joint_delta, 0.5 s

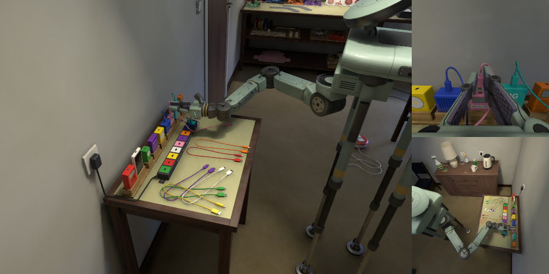R joints 38 87 -100 113 -8 -65 -83, 891 190 131, 98 19 -4, 19 -98 1, 12. Torso joints 604. Base. Camera 200 1275 872, 35 -73 -58, -90 -43 0

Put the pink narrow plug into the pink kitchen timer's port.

R499496496495496503501488 B500500500
